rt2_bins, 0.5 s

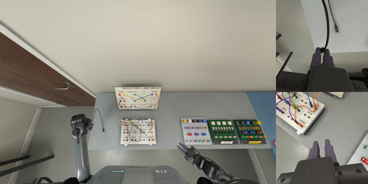R 84 -324 205, 45 46 -77, 71 -70 0, 17. L 216 405 183, -24 8 -97, -30 -95 0, 10. Base. Head 0 69. Camera 216 0 1016, 36 0 -93, 0 -100 0

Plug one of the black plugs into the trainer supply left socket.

0 128 128 128 128 128 128 209 124 30 123 118 93 131 254 128 128 128 128 128
